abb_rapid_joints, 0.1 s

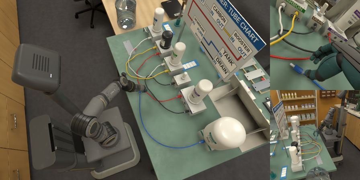R joints -18 -15 30 134 -39 45 98, 341 199 63, 9 12 -99, 93 -37 4, 25, tips 13 21 104, 20 58 105, 6 58 105. Torso joints 390. Base. Camera 162 -207 1043, 14 39 -91, 94 -34 0
MoveAbsJ [-18.4,-14.7,30.1,133.5,-39.1,45.0,98.3], vmax, fine, tool0;
g_MoveTo 24.7;
Set_thumb [12.6,20.7,104.3];
Set_index [20.0,57.8,105.0];
Set_middle [5.7,58.3,104.8];
Set_torso [390.1];
Set_base [0.0,0.0,0.0];

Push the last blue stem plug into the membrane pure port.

MoveAbsJ [-18.0,-13.6,30.9,133.6,-40.5,44.8,100.2], vmax, fine, tool0;
g_MoveTo 24.6;
Set_thumb [12.5,20.6,103.9];
Set_index [19.6,58.2,105.1];
Set_middle [4.9,58.2,104.8];
